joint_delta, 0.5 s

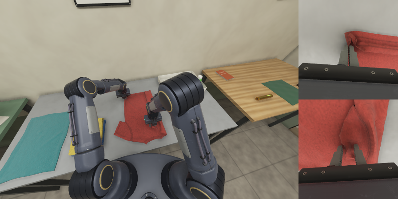R joints -51 52 -29 112 11 31 4, 379 -23 26, -1 0 -100, 27 -96 0, 27. L joints 4 58 5 71 -43 42 42, 649 225 17, 26 7 -96, 27 -96 0, 2. Torso joints 499. Base. Head 0 50. Camera 50 1 708, 64 0 -77, 0 -100 0

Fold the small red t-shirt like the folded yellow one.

R492498499497500507506503 L500501500499500500500498 B500500500 E500499
